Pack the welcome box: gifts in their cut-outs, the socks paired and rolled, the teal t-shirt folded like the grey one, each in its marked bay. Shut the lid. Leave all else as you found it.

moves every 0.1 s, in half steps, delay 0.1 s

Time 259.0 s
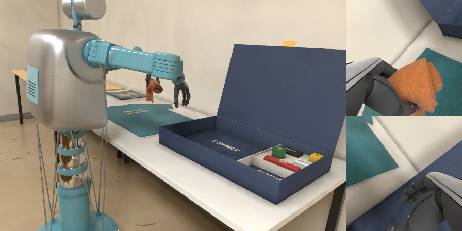C515 R512575579500600500558500582049t515515624i521579625m504578625e493520487 L472569656500600500413500451020t515472624i521436626m504437625e389543678

B499484499
B499485499
B499485499
B499485499
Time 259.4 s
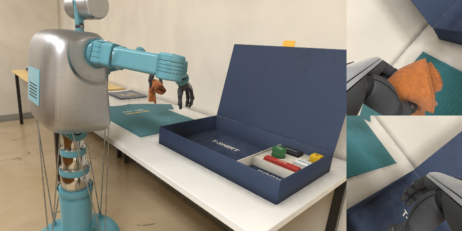C515 R517575573500600500558500581049t515515624i521579625m504578625e497520481 L476569650500600500413500451020t515472624i521436626m504437625e393543672

B499485499
B499486498
B499486499
B499486499
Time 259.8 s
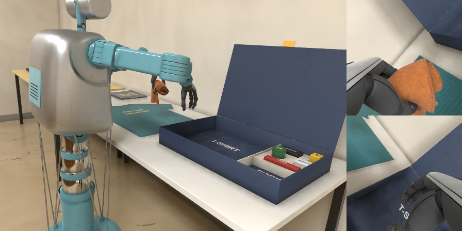C515 R520575567500600500558500581049t515515624i521579625m504578625e500520475 L481569644500600500413500452020t515472624i521436626m504437625e398543667

B499487499
B499487499
B499487499
B499488499
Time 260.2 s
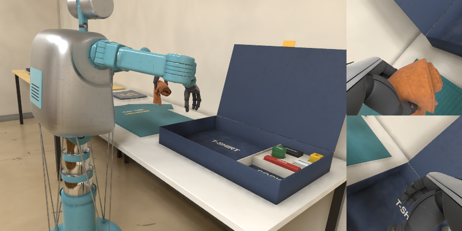C515 R524575562500600500559500581049t515515624i521579625m504578625e503520469 L484569640500600500412500452020t515472624i521436626m504437625e401543662

B499489499
B499489499
B499489499
B500489499
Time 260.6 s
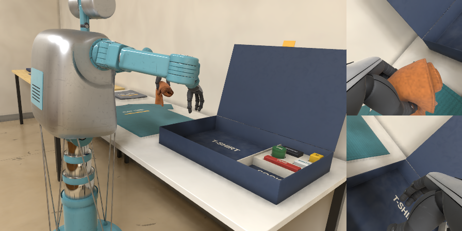C515 R527575558500600500559500581049t515515624i521579625m504578625e506520465 L487569635500600500412500452020t515472624i521436626m504437625e405543657

B500490499
B499490499
B499491499
B499492499
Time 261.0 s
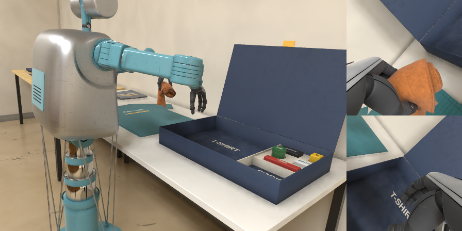C515 R530575553500600500559500581049t515515624i521579625m504578625e509520461 L490569631500600500412500452020t515472624i521436626m504437625e408543654

B500492499
B500492500
B499493500
B499493499
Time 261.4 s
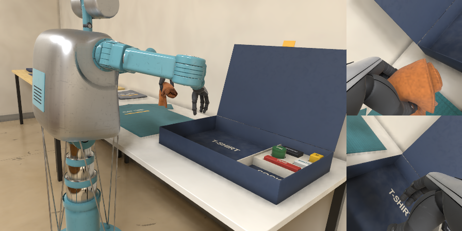C515 R532575550500600500559500581049t515515624i521579625m504578625e511520457 L493569627500600500412500452020t515472624i521436626m504437625e410543651

B500494499
B500494500
B500495500
B500496500
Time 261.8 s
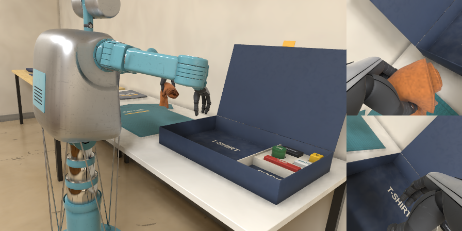C515 R534575547500600500559500580049t515515624i521579625m504578625e512520455 L495569625500600500412500453020t515472624i521436626m504437625e412543648

B499496499
B499496499
B500497500
B500498500
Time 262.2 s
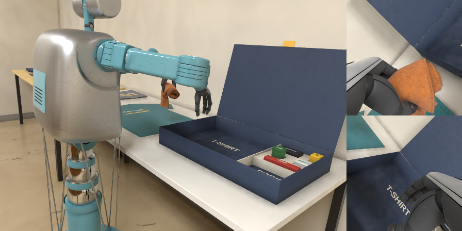C515 R534575545500600500560500580049t515515624i521579625m504578625e513520453 L496569623500600500412500453020t515472624i521436626m504437625e413543647

B500498500
hold
hold
hold
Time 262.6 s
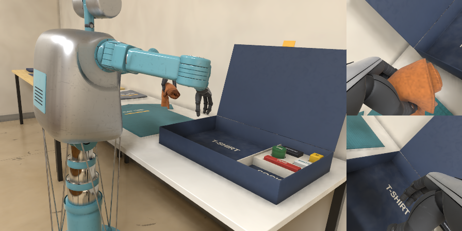C515 R535575545500600500560500580049t515515624i521579625m504578625e513520452 L496569622500600500412500453020t515472624i521436626m504437625e414543646

B500499499
B501497497
B502495495
B502494494
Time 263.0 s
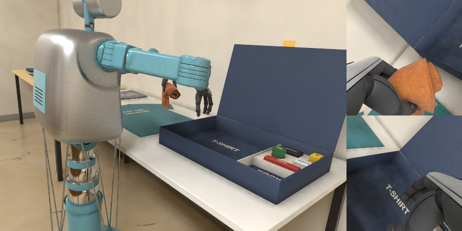C515 R535575544500600500560500580049t515515624i521579625m504578625e514520452 L496569622500600500412500453020t515472624i521436626m504437625e415543646

B502494493
B502493492
B503492491
B503491491
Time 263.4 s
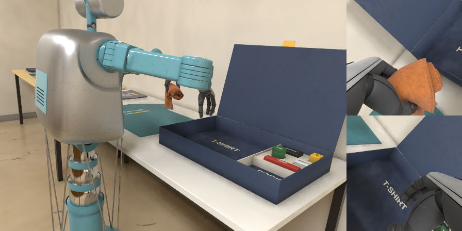C515 R538575539500600500562500579049t515515624i521579625m504578625e514520448 L501569618500600500411500455020t515472624i521436626m504437625e420543644

B503490490
B503490490
B503491490
B503492490
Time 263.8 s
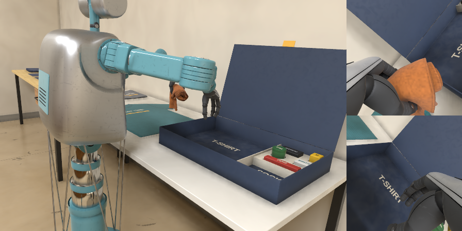C515 R542575532500600500564500577049t515515624i521579625m504578625e515520442 L508569612500600500409500458020t515472624i521436626m504437625e427543641

B503492491
B503492492
B502493493
B502495494
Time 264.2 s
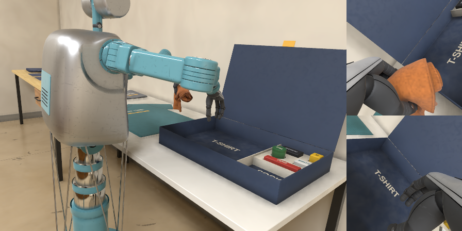C515 R545575526500600500566500575049t515515624i521579625m504578625e516520436 L513569607500600500408500460020t515472624i521436626m504437625e433543638

B502496496
B501497498
hold
B500500499
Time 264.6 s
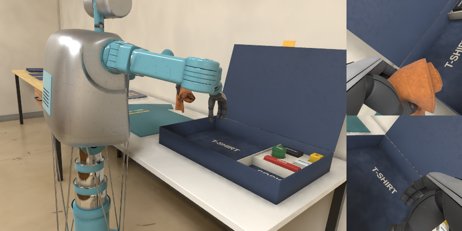C515 R547575523500600500567500574049t515515624i521579625m504578625e517520434 L516569605500600500408500462020t515472624i521436626m504437625e436543636

B500499498
B501497496
B502495495
B502493493
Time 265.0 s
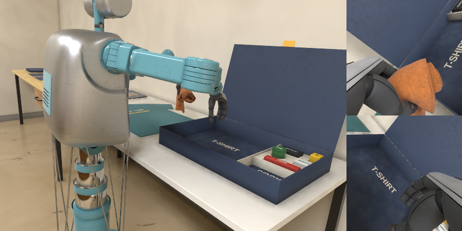C515 R547575523500600500567500574049t515515624i521579625m504578625e516520433 L516569604500600500408500462020t515472624i521436626m504437625e437543636

B502492492
B503492492
B503492491
B503491490
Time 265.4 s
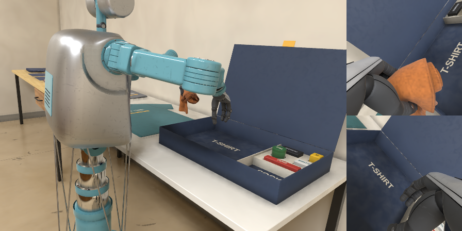C515 R550575517500600500569500572049t515515624i521579625m504578625e517520428 L521569599500600500407500464020t515472624i521436626m504437625e443543633

B503491490
B503491490
B503491490
B503491491
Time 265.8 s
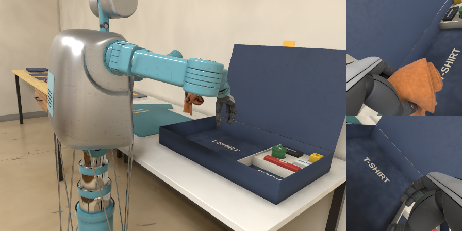C515 R553575510500600500571500570049t515515624i521579625m504578625e517520422 L527569593500600500406500467020t515472624i521436626m504437625e449543629

B503492492
B503493492
B502494493
B502495495
